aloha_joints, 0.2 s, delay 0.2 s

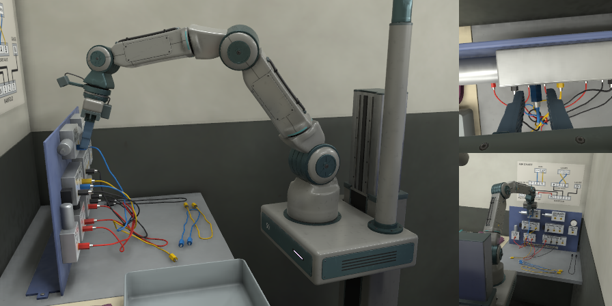R joints -4 30 -29 74 21 64 -22, 666 -145 322, 29 -2 -96, -8 -100 -1, 28. Torso joints 521. Base. Camera 649 1033 555, -30 -92 -23, -95 31 -1
[-0.071, 0.523, -0.514, 1.294, 0.369, 1.117, -0.384, 0.25, 0.521, 0.000, 0.000, 0.000]

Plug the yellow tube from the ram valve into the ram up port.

[-0.066, 0.435, -0.512, 1.255, 0.333, 1.229, -0.411, 0.25, 0.520, 0.000, 0.000, 0.000]
